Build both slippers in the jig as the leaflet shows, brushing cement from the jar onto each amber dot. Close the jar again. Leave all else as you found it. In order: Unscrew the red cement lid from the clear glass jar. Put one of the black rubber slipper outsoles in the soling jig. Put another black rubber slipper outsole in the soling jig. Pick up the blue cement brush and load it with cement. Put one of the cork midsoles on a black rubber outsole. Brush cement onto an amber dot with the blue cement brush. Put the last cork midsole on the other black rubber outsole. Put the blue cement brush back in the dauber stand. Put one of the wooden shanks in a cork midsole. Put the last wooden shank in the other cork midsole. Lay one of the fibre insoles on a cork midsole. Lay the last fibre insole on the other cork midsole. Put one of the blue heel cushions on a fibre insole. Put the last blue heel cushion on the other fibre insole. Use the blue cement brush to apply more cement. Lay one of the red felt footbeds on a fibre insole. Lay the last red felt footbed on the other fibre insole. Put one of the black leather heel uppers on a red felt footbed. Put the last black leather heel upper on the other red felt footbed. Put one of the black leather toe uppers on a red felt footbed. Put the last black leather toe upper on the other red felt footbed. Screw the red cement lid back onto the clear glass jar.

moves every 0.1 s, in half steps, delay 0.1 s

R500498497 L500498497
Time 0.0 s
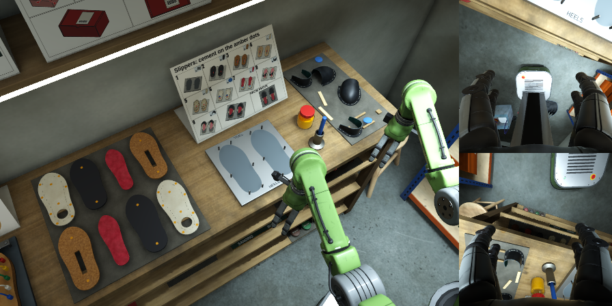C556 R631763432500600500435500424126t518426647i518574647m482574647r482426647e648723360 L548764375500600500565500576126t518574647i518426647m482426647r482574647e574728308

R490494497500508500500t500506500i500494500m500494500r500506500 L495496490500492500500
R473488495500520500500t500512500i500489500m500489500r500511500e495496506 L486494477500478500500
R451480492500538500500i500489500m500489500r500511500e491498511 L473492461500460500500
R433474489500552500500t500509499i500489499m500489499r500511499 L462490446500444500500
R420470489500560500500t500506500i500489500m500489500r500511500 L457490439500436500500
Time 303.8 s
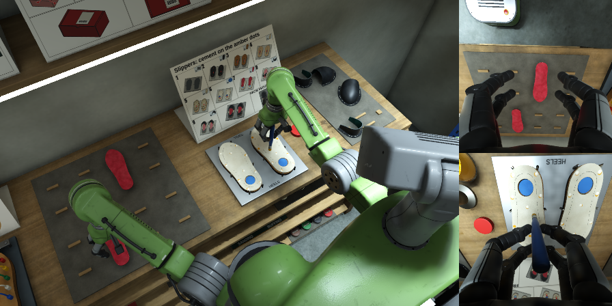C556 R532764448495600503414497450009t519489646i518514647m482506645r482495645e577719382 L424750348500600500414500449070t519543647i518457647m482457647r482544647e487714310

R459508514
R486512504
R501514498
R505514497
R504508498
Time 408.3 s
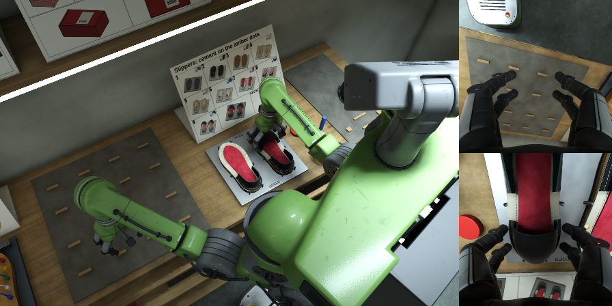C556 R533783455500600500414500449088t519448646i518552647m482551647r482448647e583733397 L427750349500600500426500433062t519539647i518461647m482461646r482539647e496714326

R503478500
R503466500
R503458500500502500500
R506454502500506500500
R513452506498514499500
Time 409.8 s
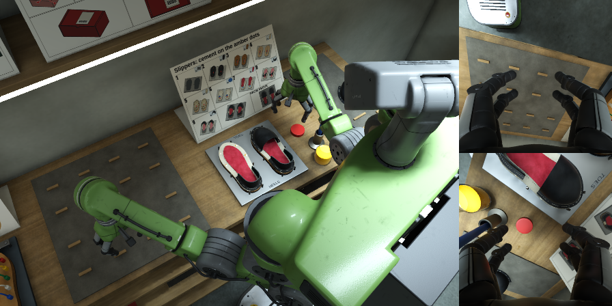C556 R558763473500600500414500551088t519448646i518552647m482551647r482448647e587722405 L427750349500600500426500433062t519539647i518461647m482461646r482539647e495714326

R552494534500566500500e509498521
R554496533501566498500
R552496534501564498500
R552498534500564500500
R552496534500564500500
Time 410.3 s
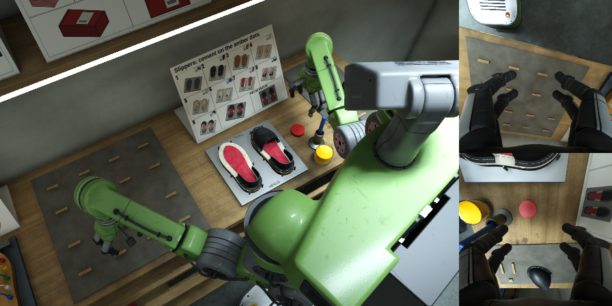C556 R570762481500600499452500588088t519448646i518552647m482551647r482448647e589721409 L427750349500600500426500433062t519539647i518461647m482461646r482539647e495714326

R552498534501564498500
R552498534501564498500
R554500533501564498500
R554500533501564498500
R552502534501564498500
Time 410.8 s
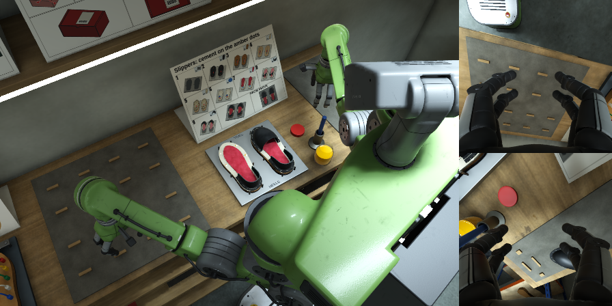C556 R585762492500600499516501599088t519448646i518552647m482551647r482448647e593715417 L427750350500600500426500433062t519539647i518461647m482461646r482539647e495714326

R552502534501564498500
R552502534501564498500
R552502534503564500500
R552504534503564500500
R551506533501564498500
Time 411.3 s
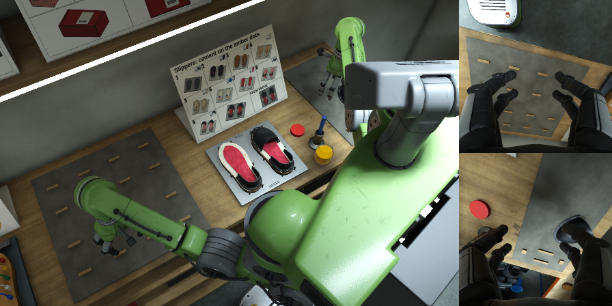C556 R599764502499600499569501573088t519448646i518552647m482551647r482448647e597711426 L427750350500600500426500433062t519539647i518461647m482461646r482539647e495714326

R551506533501564498500
R552508534501564498500
R552510534503564500500
R551512533503564500500
R551516533501564498500
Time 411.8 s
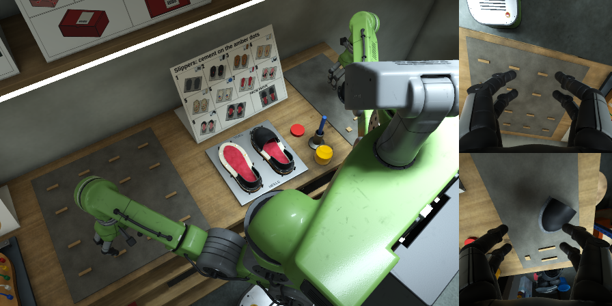C556 R612767511499600499598501521088t519448646i518552647m482551647r482448647e603707435 L428750350500600500426500433062t519539647i518461647m482461646r482539647e495714326

R551524533501564498500
R548532530501558498500
R531536519501538498500
R513534509503520500500
R503526500
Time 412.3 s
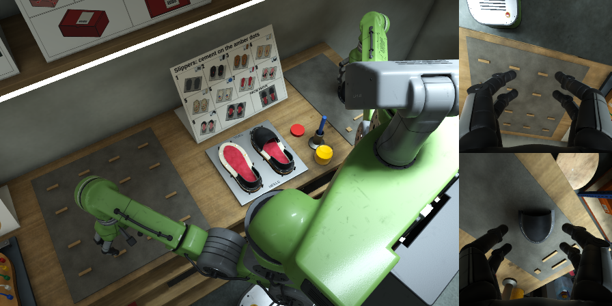C556 R622775518499600498598501479088t519448646i518552647m482551647r482448647e608705443 L428750350500600500426500433062t519539647i518461647m482461646r482539647e495714325

R500516497
R498508496
R500504497
hold
R500500497
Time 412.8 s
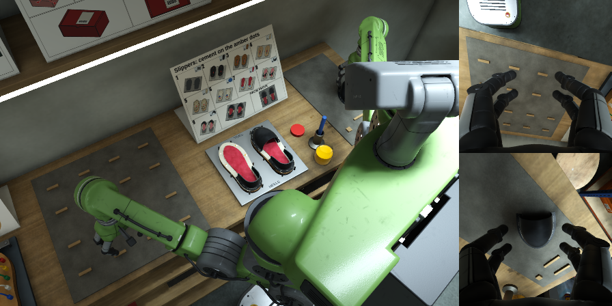C556 R622778518499600499598501479088t519448646i518552647m482551647r482448647e608707443 L428750350500600500426500433062t519539647i518461647m482461646r482539647e495714325

hold
hold
hold
hold
hold
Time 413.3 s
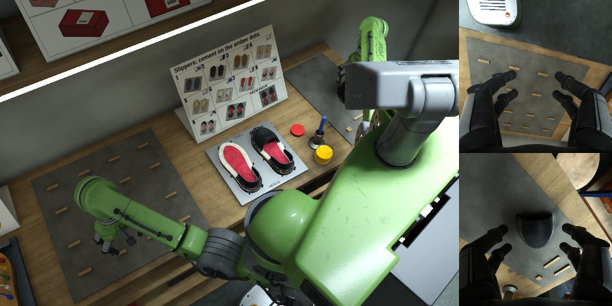C556 R622778518499600500598501479088t519448646i518552647m482551647r482448647e608707443 L428750350500600500426500433062t519539647i518461647m482461646r482539647e496714326

R498498496
hold
hold
R500496497
L500502497
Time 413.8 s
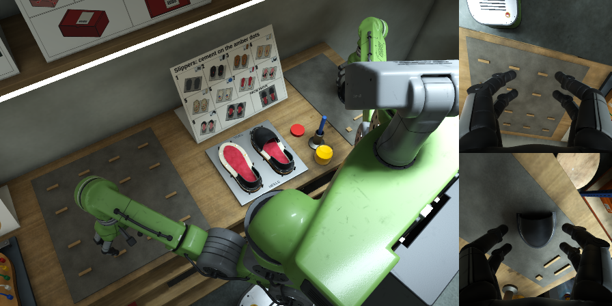C556 R622778518499600500598501479088t519448646i518552647m482551647r482448647e608707442 L428750350500600500426500433062t519539647i518461647m482461646r482539647e496714326

R500502497
R501510498501498498500 L500500497
R503522500
R503532500501496498500
R503534500501496498500
